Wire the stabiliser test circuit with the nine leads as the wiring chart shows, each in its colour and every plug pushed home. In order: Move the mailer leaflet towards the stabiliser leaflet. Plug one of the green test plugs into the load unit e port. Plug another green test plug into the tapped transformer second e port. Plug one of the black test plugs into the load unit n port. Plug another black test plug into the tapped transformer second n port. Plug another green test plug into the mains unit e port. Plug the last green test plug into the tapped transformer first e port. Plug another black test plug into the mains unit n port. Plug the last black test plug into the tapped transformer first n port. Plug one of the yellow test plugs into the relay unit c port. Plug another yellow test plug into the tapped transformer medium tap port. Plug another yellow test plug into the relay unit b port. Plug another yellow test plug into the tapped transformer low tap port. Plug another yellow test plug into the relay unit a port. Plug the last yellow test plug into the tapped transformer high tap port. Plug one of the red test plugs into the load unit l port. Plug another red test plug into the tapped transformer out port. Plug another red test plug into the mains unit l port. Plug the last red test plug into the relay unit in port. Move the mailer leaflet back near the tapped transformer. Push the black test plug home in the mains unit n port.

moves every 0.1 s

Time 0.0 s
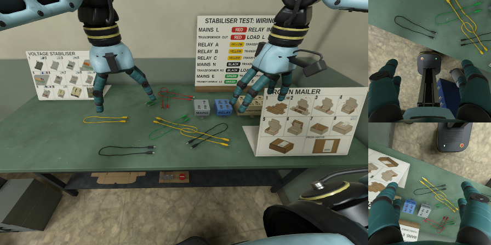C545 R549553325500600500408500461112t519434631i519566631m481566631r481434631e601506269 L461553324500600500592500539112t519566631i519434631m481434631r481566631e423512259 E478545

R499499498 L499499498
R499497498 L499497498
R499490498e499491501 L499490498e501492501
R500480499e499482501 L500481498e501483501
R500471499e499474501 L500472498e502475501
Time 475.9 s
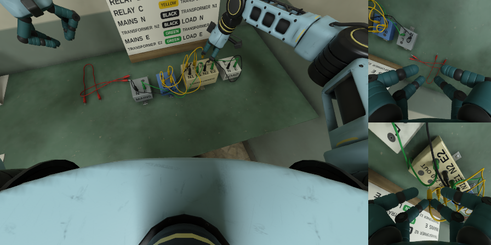C568 R525612377470594516462504408033t519476609i519524609m481509629r481491629e581550302 L417565334500600500427500432032t519524609i519476609m481483631r481517631e382538271 E500568

hold
hold
hold
hold
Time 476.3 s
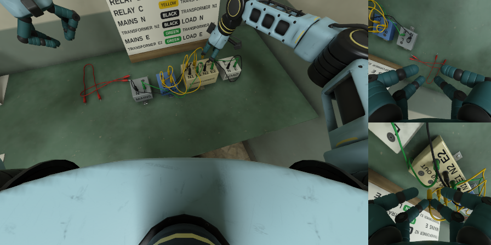C568 R525612377469594517462504408033t519476609i519524609m481509629r481491629e582551302 L417565334500600500427500432032t519524609i519476609m481483631r481517631e382538271 E500568

hold
hold
R500499499
hold
R500500499
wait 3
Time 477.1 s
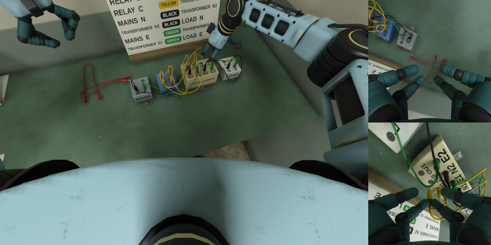C568 R524612377469594517462504408033t519476609i519524609m481509629r481491629e581551302 L417565334500600500427500432032t519524609i519476609m481483631r481517631e382538271 E500568

R501505498496500503500
R501510498494500505500
R501512499494500504500
R501511499
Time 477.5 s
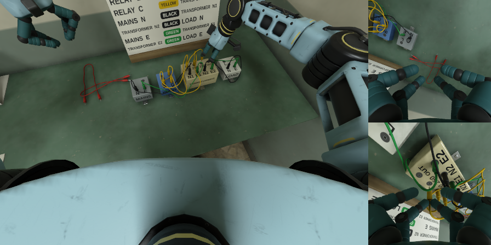C568 R524615377466593512462498408033t519476609i519524609m481509629r481491629e579553303 L417565334500600500427500432032t519524609i519476609m481483631r481517631e382538271 E500568

R501511499
R501509498
R501507499
hold
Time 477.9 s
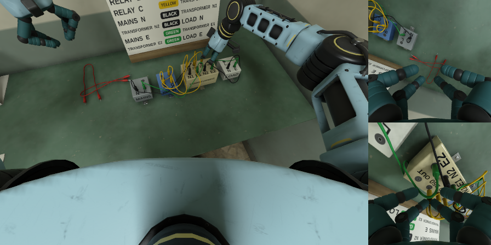C568 R524617377466593511462497408032t519476609i519524609m481509629r481491629e578554303 L417565334500600500427500432032t519524609i519476609m481483631r481517631e382538271 E500568

hold
hold
hold
R500505498
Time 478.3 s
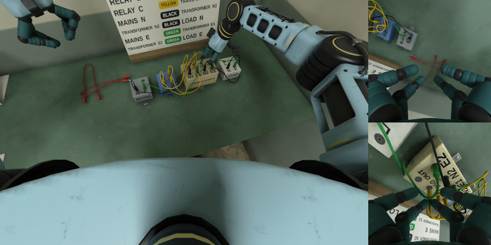C568 R524618377466593511462497408032t519476609i519524609m481509629r481492629e578555303 L417565334500600500427500432032t519524609i519476609m481483631r481517631e382538272 E500568

R500509498
R501512498
R501513499
R500513499
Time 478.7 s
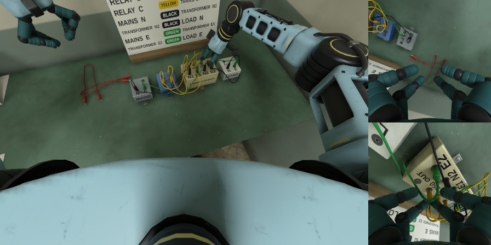C568 R524620378465593511462497408032t519476609i519523608m481509629r481492628e578556304 L417565334500600500427500432032t519524609i519476609m481483631r481517631e382538272 E500568

R500513500
R500514500
R500514500
R500511500
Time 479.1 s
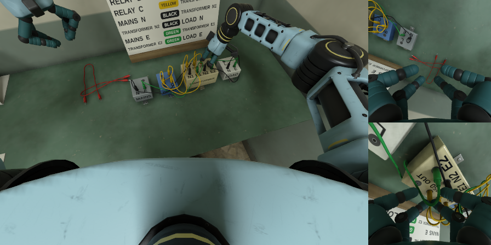C567 R524621378465593512462497408032t519476609i519523608m481509629r481492628e577557304 L417565334500600500427500432032t519524609i519476609m481483631r481517631e382538273 E500568

R499511499
R499511499
R499511498
R500511498
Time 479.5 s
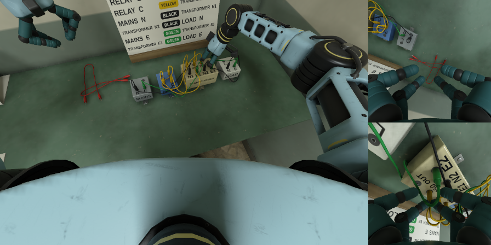C567 R524621379464593512462497408032t519476609i519523608m481509628r481492627e576557304 L417565335500600500427500432032t519524609i519476609m481483631r481517631e382538273 E500568

R501511497
hold
R502510498
R501506499e495498502
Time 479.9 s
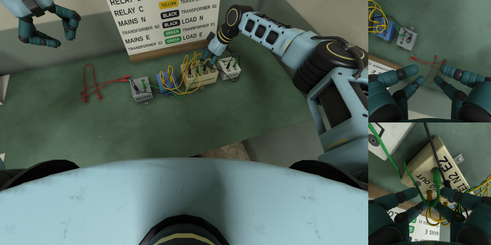C567 R524622378464593512462497408032t519476609i519523608m481509628r481492627e577557304 L417565335500600500427500432032t519524609i519476609m481483631r481517631e383538273 E500568

R501503499
R500502499
hold
hold
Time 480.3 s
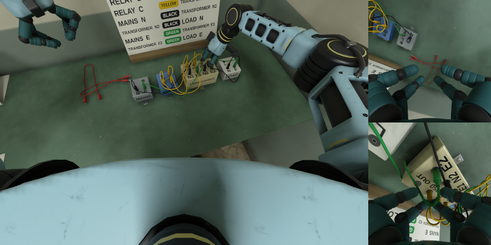C568 R524621378465593511462497408032t519476609i519524609m481509629r481492628e577556304 L417565334500600500427500432032t519524609i519476609m481483631r481517631e382538272 E500568

hold
Rm500505500r500494500
Rm500507498r500493498
Rm500507498r500493498
Rm500507498r500493498
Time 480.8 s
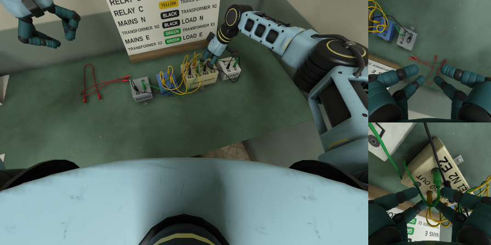C568 R524622377465593511462497408032t519476609i519524609m481514627r481487626e577556303 L417565334500600500427500432032t519524609i519476609m481483631r481517631e382538272 E500568

R501500498500500500500m500507501r500494501
R501499498m500503503r500497504
Rm500499503r500502503
Rm500498503r500503503
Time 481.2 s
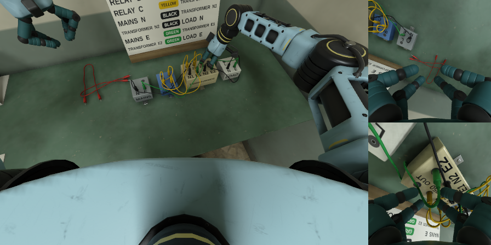C568 R524622377465593511462497408032t519476609i519524609m481519629r481482629e577556303 L417565334500600500427500432032t519524609i519476609m481483631r481517631e382538271 E500568

Rr500501502
hold
hold
R501478498
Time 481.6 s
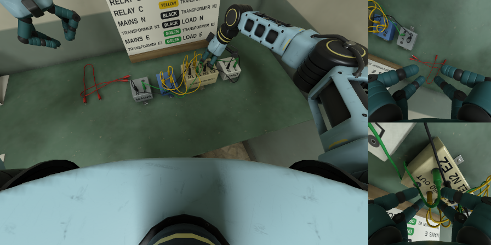C568 R524622377465593511462497408032t519476609i519524609m481517631r481483630e577556303 L417565334500600500427500432032t519524609i519476609m481483631r481517631e382538271 E500568

R501456497500500499500
R502432494499500497500
R504422487498500495500e509460500 Le501501502
R509432467495499487500e515457495
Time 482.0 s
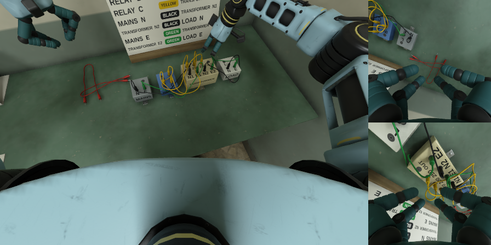C568 R525603375469594510462497408033t519476609i519524609m481517631r481483631e580549303 L417565334500600500427500432032t519524609i519476609m481483631r481517631e382538271 E500568

R515450446492499479500
R520469429491499474500
R522480427491500475500
R518489444493500482500
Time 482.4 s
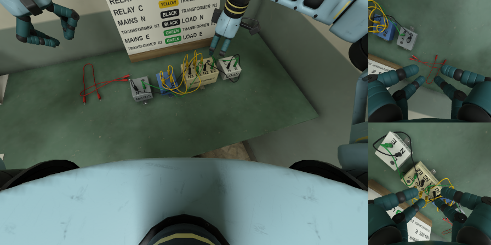C568 R531591355493600503462500408033t519476609i519524609m481517631r481483631e588536299 L417564334500600500427500432032t519524609i519476609m481483631r481517631e383538272 E500568

hold
hold
hold
R501500497
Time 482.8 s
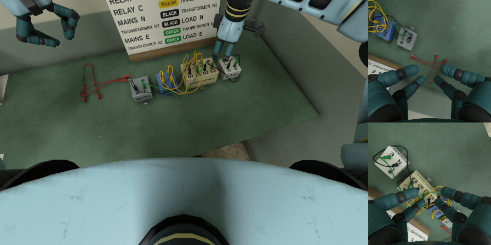C568 R533590350499600500462500408033t519476609i519524609m481517631r481483631e591534298 L417564334500600500427500432032t519524609i519476609m481483631r481517631e383538272 E500568

hold
hold
hold
B500501505
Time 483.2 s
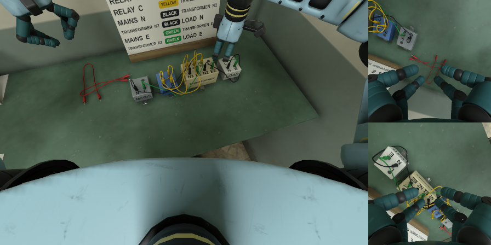C568 R533590350499600500462500407033t519476609i519524609m481517631r481483631e591534298 L417564334500600500427500432032t519524609i519476609m481483631r481517631e383538272 E500568

B500502515
B500503526
R499499499500500499500 B501504536
B501505545
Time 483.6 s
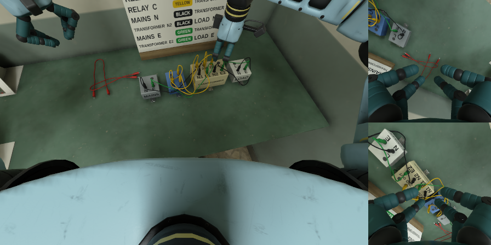C568 R533591350499600500462499407033t519476609i519524609m481517631r481483631e590534298 L417564334500600500427500432032t519524609i519476609m481483631r481517631e382538272 E500568

B500507554
B500508561
B501508568
B501509573
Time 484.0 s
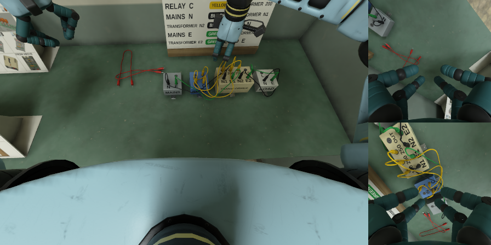C568 R533590350500600500462500407033t519476609i519524609m481517631r481483631e593534296 L417564334500600500427500432032t519524609i519476609m481483631r481517631e384538275 E500568

B500509577
B500510579
B500510581
B501510581
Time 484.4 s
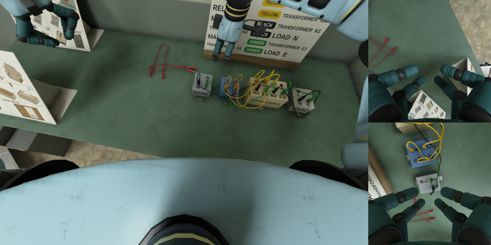C568 R533590350500600500462500407033t519476609i519524609m481517631r481483631e593534295 L417564334500600500427500432032t519524609i519476609m481483631r481517631e385538275 E500568

B501509579
B500509575
B500509570
B501508564
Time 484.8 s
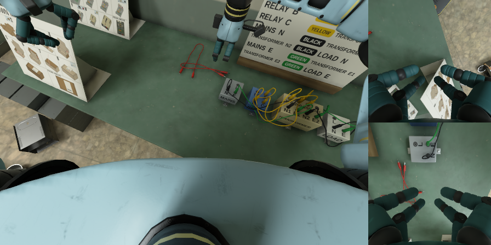C568 R533590350500600500462500407033t519476609i519524609m481517631r481483631e593534296 L417564334500600500427500432032t519524609i519476609m481483631r481517631e384538274 E500568

B501507557
B500506549
B500505540
R502500498 B500503530
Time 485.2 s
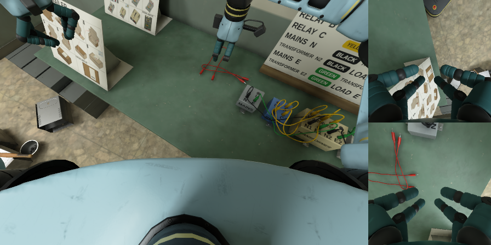C568 R533590350500600500462500407033t519476609i519524609m481517631r481483631e592534297 L417564334500600500427500432032t519524609i519476609m481483631r481517631e384538273 E500568

B500502520
B500501509
hold
hold
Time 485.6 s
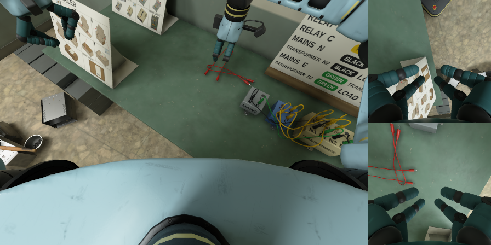C568 R533591350500600500462500407033t519476609i519524609m481517631r481483631e590534298 L417564334500600500427500432032t519524609i519476609m481483631r481517631e383538272 E500568

B500500500 E494500
E473500
E441500
E411500
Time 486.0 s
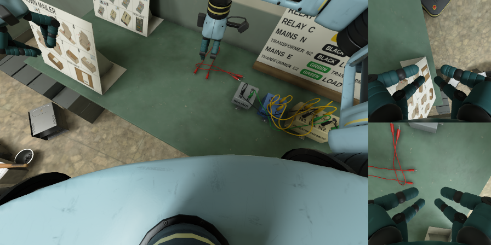C568 R516591353500600500476500403033t519476609i519524609m481517631r481483631e580534310 L403564321500600500437500422032t519524609i519476609m481483631r481517631e378538255 E492568

E394500
E396500
E419500
E452500
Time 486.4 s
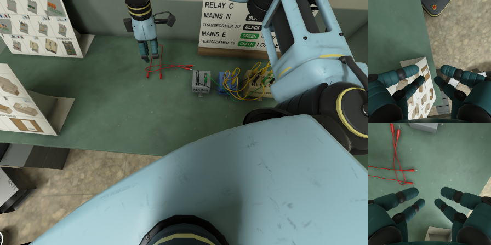C568 R467591350500600500516500401033t519476609i519524609m481517631r481483631e542534336 L376564275500600500473500404032t519524609i519476609m481483631r481517631e380538204 E468568

hold
hold
hold
hold
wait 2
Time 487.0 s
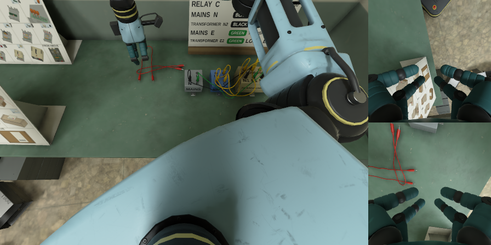C568 R461591348500600500521500402033t519476609i519524609m481517631r481483631e538534338 L374564269500600500478500403032t519524609i519476609m481483631r481517631e381538199 E466568

R505505506500515500500
R509510513500530500500
R511518519500542500500
R511523522500547500500
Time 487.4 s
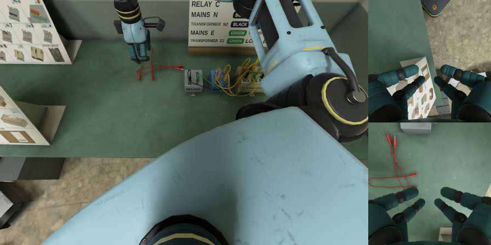C568 R463593351500600499497499400033t519476609i519524609m481517631r481483631e539536338 L374564269500600500478500403032t519524609i519476609m481483631r481517631e381538199 E466568

R508529522501549500500e499510501
R504533520501550500500e496511500
R500537518501550500500e490514500
R497540517500550501500e486516500
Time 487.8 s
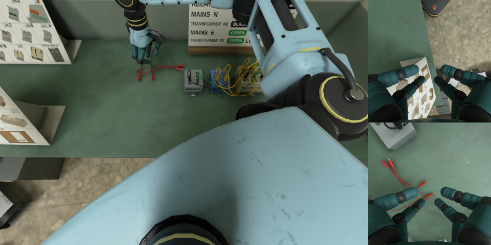C568 R464603358500600500446500416033t519476609i519524609m481517631r481483631e538539338 L374564269500600500478500403032t519524609i519476609m481483631r481517631e381538199 E466568

R496542518500550501500
R495545520501549501500
R495551525501547500500
R494555528501543500500
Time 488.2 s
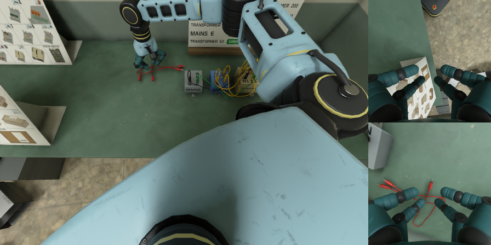C568 R462618364500600499410500456033t519476609i519524609m481517631r481483631e532547338 L374565269500600500478500403032t519524609i519476609m481483631r481517631e381539198 E466568

R496555526501533500500
R498549519501522501500
R500534510
hold
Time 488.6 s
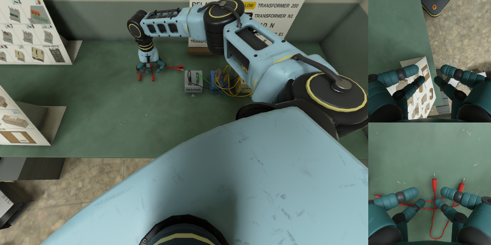C568 R461634371500600499401500485033t519476609i519524609m481517631r481483631e525556334 L375565269500600500478500403032t519524609i519476609m481483631r481517631e382539198 E466568

hold
hold
hold
hold
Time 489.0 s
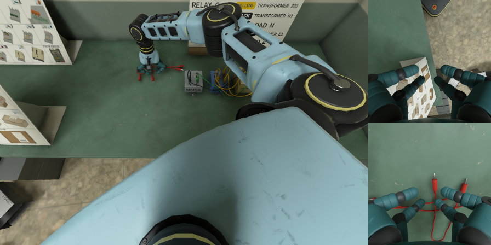C568 R461636372500600500401500486033t519476609i519524609m481517631r481483631e524557334 L374565269500600500478500403032t519524609i519476609m481483631r481517631e381539198 E466568

R497505492501496500500
R494510485501492500500
R494515483501491500500
R496517487500493500500
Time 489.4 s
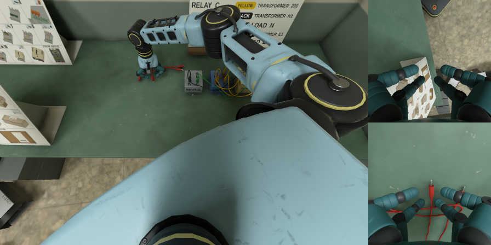C568 R459639368500600501402500479033t519476609i519524609m481517631r481483631e524558334 L375565269500600500478500403032t519524609i519476609m481483631r481517631e381539198 E466568

R498516492500496500500
R500514496
hold
hold
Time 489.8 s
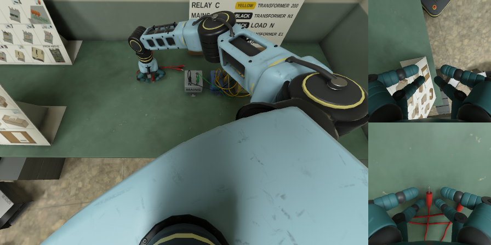C568 R459643367500600500403500476033t519476609i519524609m481517631r481483631e522561333 L374565269500600500478500403032t519524609i519476609m481483631r481517631e381539198 E466568

Rr500500501
Rm500500501
hold
Rm500500502r500500502
Rm500492501r500508501
Rm500484494r500515495
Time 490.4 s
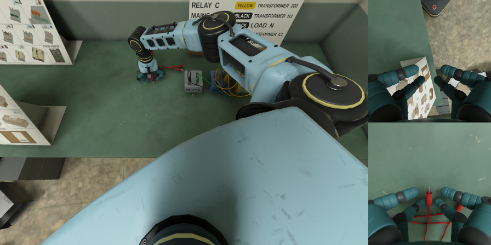C567 R458643367500600501403500476033t519476609i519524609m481516632r481484632e522561333 L374565269500600500478500403032t519524609i519476609m481483631r481517631e381539199 E466568

hold
Rm500491496r500508496
Rm500493497r500505498
hold
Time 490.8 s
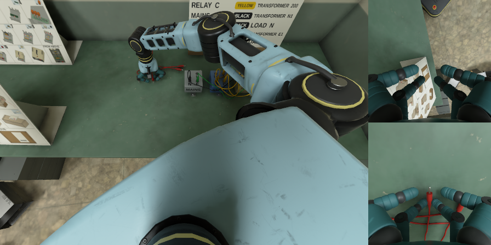C568 R458643367500600501403500476033t519476609i519524609m481511630r481488630e522561333 L374565269500600500478500403032t519524609i519476609m481483631r481517631e381539199 E466568

Rr500504499
Rm500494498r500503499
hold
Rm500495498r500502500
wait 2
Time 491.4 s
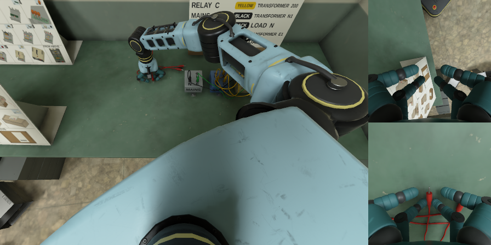C568 R458643367500600501403500476033t519476609i519524609m481511630r481487631e522561333 L374565269500600500478500403032t519524609i519476609m481483631r481517631e381539199 E466568

R504491494
R506481485
R512477465m500493497r500505499
R518479444500500500500m500492497r500508497e536479514
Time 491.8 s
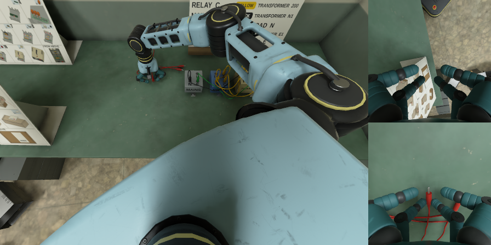C568 R460639361500600501403500476033t519476609i519524609m481510630r481486632e527558335 L375565269500600500478500403032t519524609i519476609m481483631r481517631e382539198 E466568

R524486427m500491496r500511496
R527492418m500491496r500512496
R529497414
R530499413r500511496e520497502
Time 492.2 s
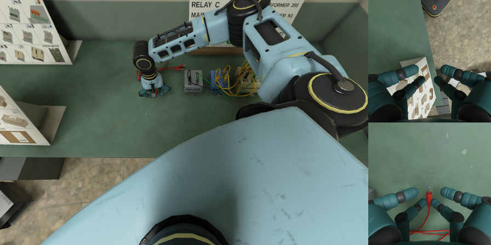C568 R468636337500600502403500476033t519476609i519524609m481509630r481487632e539553338 L374565269500600500478500403032t519524609i519476609m481483631r481517631e381539198 E466568

R529499413498501499500e513499501
R529500412498502499500e505501500
R528500411498503500500e498506499
R527502413e491510498
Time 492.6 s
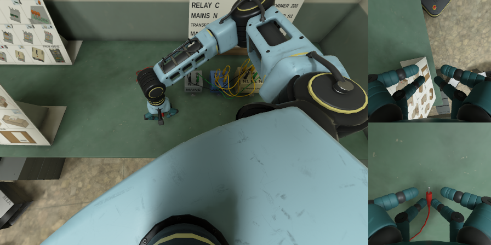C568 R477636309500600502402500478033t519476609i519524609m481509630r481487632e542553339 L374565269500600500478500403032t519524609i519476609m481483631r481517631e381539198 E466568

R524507422e484515496
R520513435
R513518461499498500500
R506519484499497500500
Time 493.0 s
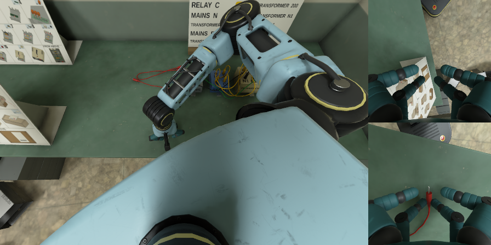C567 R482640291500600501402500478033t519476609i519524609m481509630r481487632e537558337 L374565269500600500478500403032t519524609i519476609m481483631r481517631e381539199 E466568

R502514498
hold
hold
R501501501
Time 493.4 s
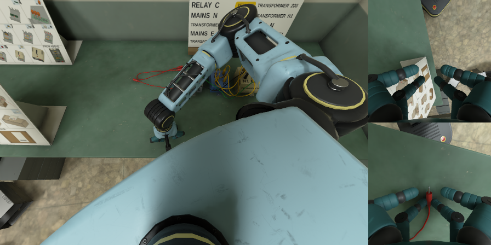C568 R482643291500600501403500476033t519476609i519524609m481510630r481487631e537560337 L374565269500600500478500403032t519524609i519476609m481483631r481517631e381539199 E466568

hold
hold
Rm500507500r500498500
Rm500508499r500497500
Rm500507498r500495500
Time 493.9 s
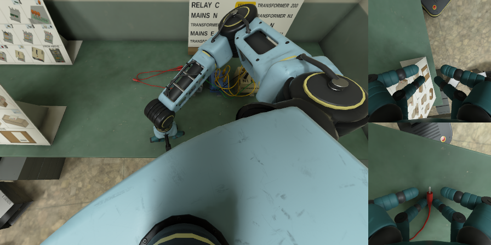C567 R482643291500600501403500476033t519476609i519524609m481514630r481487631e537560337 L374565269500600500478500403032t519524609i519476609m481483631r481517631e381539199 E466568

Rm500507498r500494500
Rm500501500r500494501
Rm500499501r500495502
Rm500497501r500497503
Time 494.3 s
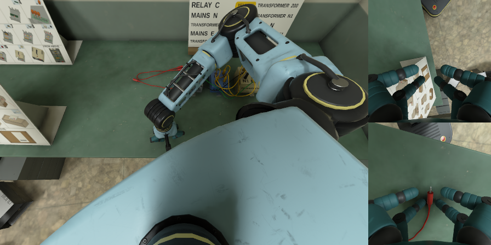C568 R482643291500600501403500476033t519476609i519524609m481518629r481484631e537560337 L374565269500600500478500403032t519524609i519476609m481483631r481517631e381539199 E466568

Rr500501502
Rr500503502
Rr500504501
Rr500505501
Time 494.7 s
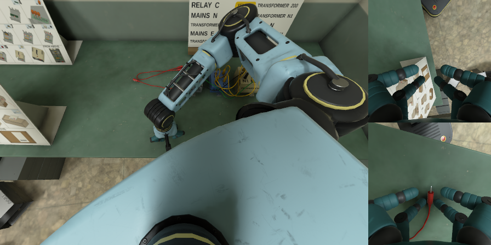C567 R482643291500600501403500476033t519476609i519524609m481516629r481485633e536560337 L374565269500600500478500403032t519524609i519476609m481483631r481517631e381539199 E466568

Rr500505499
Rr500504498
Rr500503497
R501501500497500499500r500498498
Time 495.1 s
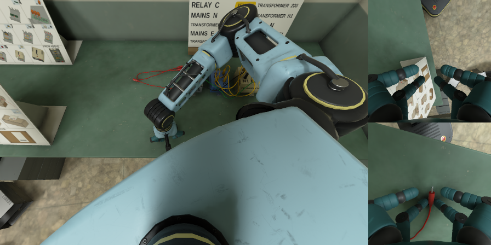C568 R482643291500600501403500476033t519476609i519524609m481516629r481489631e537560337 L374565269500600500478500403032t519524609i519476609m481483631r481517631e381539199 E466568

R501499501486501497500r500495498
R500496504473502494500r500492499
R499494507462503492500r500491501
R498494510456503492500m500500501r500494502
